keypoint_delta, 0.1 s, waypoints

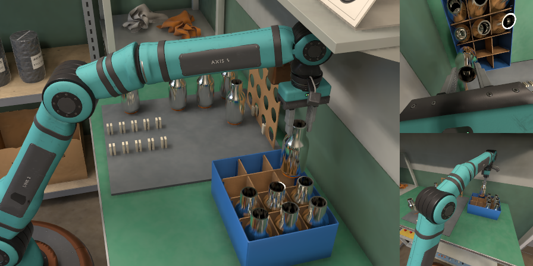R 238 666 934, 0 100 0, -97 0 -26, 40. Base. Camera 937, 0 59 81, 100 0 0

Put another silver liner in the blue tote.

R500578498492501497511501503 B500500500
